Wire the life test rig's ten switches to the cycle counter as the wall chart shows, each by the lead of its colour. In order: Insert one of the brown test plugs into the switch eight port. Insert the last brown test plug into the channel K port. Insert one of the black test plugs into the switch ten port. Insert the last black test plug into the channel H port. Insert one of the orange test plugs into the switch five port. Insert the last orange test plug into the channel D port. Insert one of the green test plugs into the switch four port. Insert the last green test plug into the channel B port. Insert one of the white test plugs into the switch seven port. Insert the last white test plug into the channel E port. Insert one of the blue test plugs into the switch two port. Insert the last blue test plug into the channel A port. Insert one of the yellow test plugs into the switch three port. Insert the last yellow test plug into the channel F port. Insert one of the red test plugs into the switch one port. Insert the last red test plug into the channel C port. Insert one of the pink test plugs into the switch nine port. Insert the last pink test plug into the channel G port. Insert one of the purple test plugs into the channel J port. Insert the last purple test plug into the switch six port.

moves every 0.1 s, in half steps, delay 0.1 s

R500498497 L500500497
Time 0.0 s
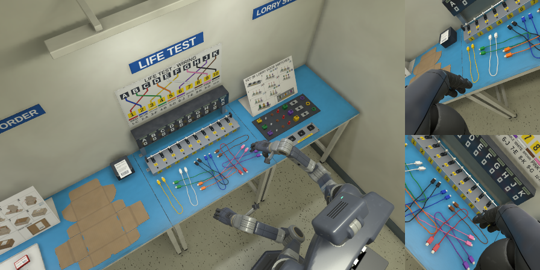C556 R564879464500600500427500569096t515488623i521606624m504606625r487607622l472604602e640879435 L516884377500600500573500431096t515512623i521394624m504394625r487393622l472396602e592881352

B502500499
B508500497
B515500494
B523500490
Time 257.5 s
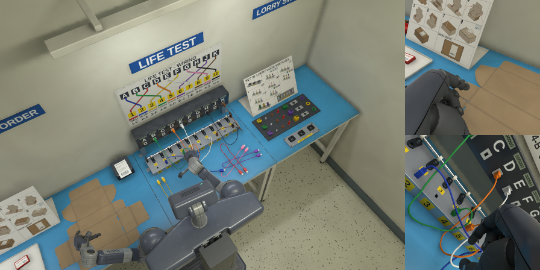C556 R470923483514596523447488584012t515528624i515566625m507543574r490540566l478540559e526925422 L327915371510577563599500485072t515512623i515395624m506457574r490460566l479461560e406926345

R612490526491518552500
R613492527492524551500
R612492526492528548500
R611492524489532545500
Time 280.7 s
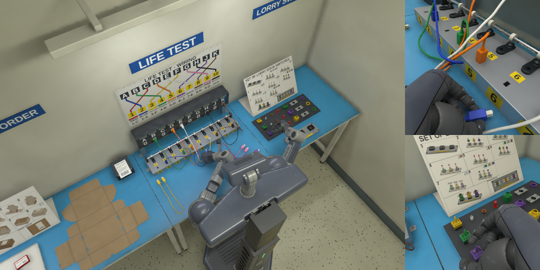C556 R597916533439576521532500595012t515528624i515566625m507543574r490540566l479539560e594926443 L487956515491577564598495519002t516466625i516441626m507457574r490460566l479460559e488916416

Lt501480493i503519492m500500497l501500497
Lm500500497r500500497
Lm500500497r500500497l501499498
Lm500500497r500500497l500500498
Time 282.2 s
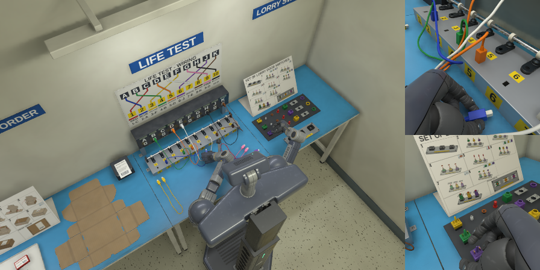C556 R597916533439576521532500595012t515528624i515566625m507543574r490540566l479539560e594926443 L487956515491577564598495519001t516465624i516443625m507455563r490459557l478458551e489916416

L499458499503504500500
L501446501507510499500
L509438503516522498500e474516478
L516434507523534497500
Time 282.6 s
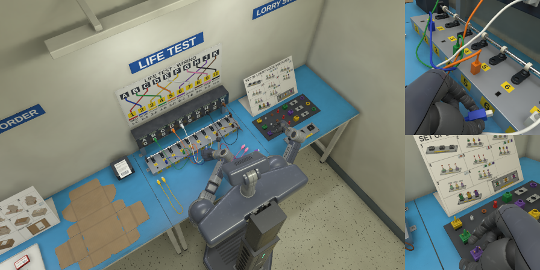C556 R597916533439576521532500595012t515528624i515566625m507543574r490540566l479539560e594926443 L488946516496574567599493513001t516465624i516443625m507455563r490457556l478458551e487916415

L520436511528544497500
L523438514531548497500
L521440513532548495500
L523442511531548494500
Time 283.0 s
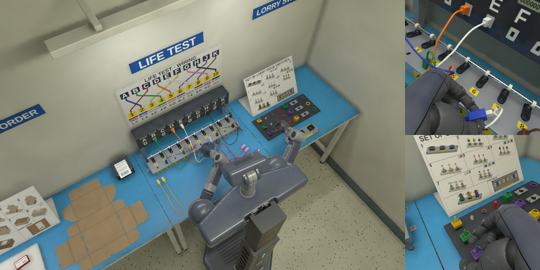C556 R597916533439576521532500595012t515528624i515566625m507543574r490540566l479539560e594926443 L495930520527556579596492473001t516465624i516443625m507455563r490457556l478458551e479923403

L523440511530548495500
L524436512530544495500
L526436511527536495500
L524438510520526497500
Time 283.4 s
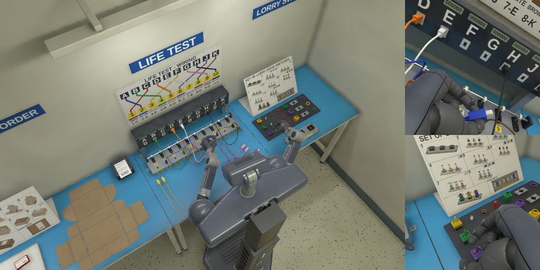C556 R597916533439576521532500595012t515528624i515566625m507543574r490540566l479539560e594926443 L501917522552540576583497445001t516465624i516443625m507455563r490457556l478458551e476925398

L520450508510514498500
L516462504
L508480500
hold
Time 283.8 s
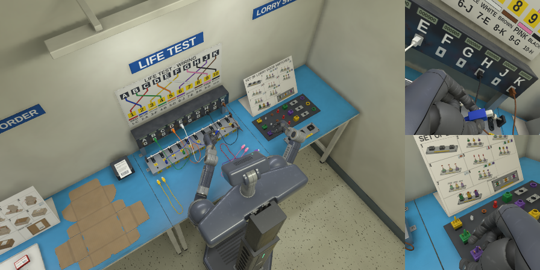C556 R597916533439576521532500595012t515528624i515566625m507543574r490540566l479539560e594926443 L505907524559534573578500437001t516465624i516443625m507455563r490457556l478458551e474923401

hold
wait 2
L479498487497496500500
L454498475496492501500e488506480
L430498463494484500500e490510470
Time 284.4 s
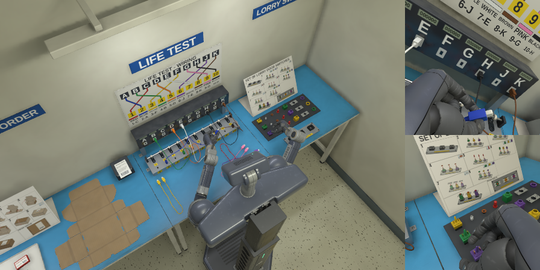C556 R597916533439576521532500595012t515528624i515566625m507543574r490540566l479539560e594926443 L503907523558535574579500438001t516465624i516443625m507455563r490457556l478458551e473923401

L415500453490478499500e495512468
L405500449486472500500
L402498449484466502500
L402498449484464502500
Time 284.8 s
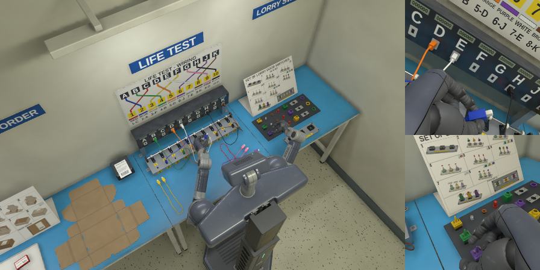C556 R597916533439576521532500595012t515528624i515566625m507543574r490540566l479539560e594926443 L485908514545541579588496452001t516465624i516443625m507455563r490457556l478458551e472926394

L399498449482462502500
L401498450482458502500
L401498450482456502500
L399500452480458500500
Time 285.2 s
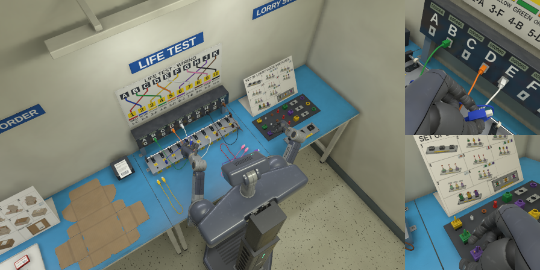C556 R597916533439576521532500595012t515528624i515566625m507543574r490540566l479539560e594926443 L462908504521552583598492480001t516465624i516443625m507455563r490457556l478458551e472926393

L399498454479458502500
L398500456480458503500e475484529
L398502459482458502500
L395504464483460500500
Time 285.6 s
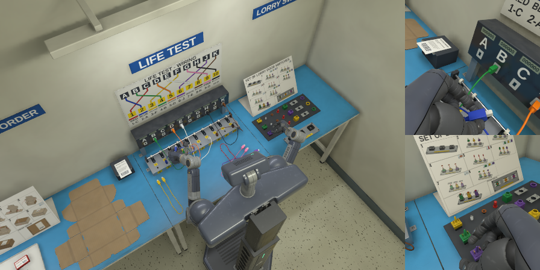C556 R597916533439576521532500595012t515528624i515566625m507543574r490540566l479539560e594926443 L438909494494564577599493513001t516465624i516443625m507455563r490457556l478458551e469924397

L396508474483464500500
L398516495484468502500
L403524519487472502500
L414524539490478502500
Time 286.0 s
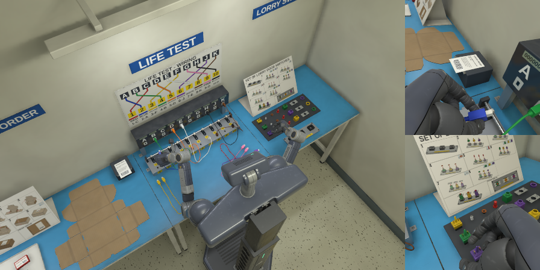C556 R597916533439576521532500595012t515528624i515566625m507543574r490540566l479539560e594926443 L414911489474573563591497541001t516465624i516443625m507455563r490457556l478458551e463919405

L433520552493486501500
L455510549
L472502540501498501500
L483498528
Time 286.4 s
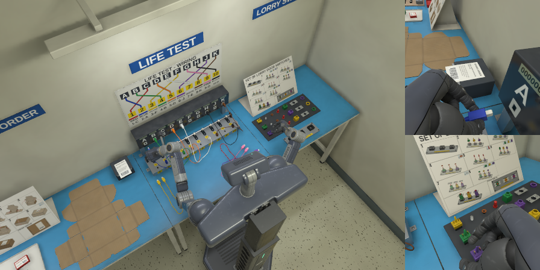C556 R597916533439576521532500595012t515528624i515566625m507543574r490540566l479539560e594926443 L398916499467576555586500551001t516465624i516443625m507455563r490457556l478458551e458910415

L490498518
L494498509
hold
hold
